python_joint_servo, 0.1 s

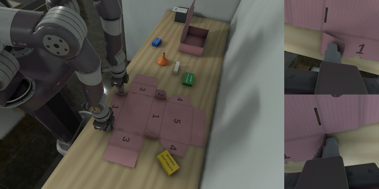R joints -14 34 50 100 1 -4 13, 321 -128 13, 0 0 -100, 0 -100 0, 0. L joints -22 36 35 112 5 -4 17, 319 86 47, 1 0 -100, 0 -100 0, 0. Torso joints 752. Base. Camera 560 -401 714, -15 58 -80, 97 26 0
right.servo_j([-0.236, 0.592, 0.869, 1.749, 0.019, -0.071, 0.219])
right.gripper.move(0.000)
left.servo_j([-0.381, 0.627, 0.610, 1.960, 0.081, -0.066, 0.299])
left.gripper.move(0.000)
torso.move(0.752)
base.move(0.000, 0.000, 0.000)

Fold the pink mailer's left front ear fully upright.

right.servo_j([-0.220, 0.586, 0.872, 1.754, 0.008, -0.074, 0.213])
left.servo_j([-0.279, 0.562, 0.615, 2.016, 0.029, -0.064, 0.250])
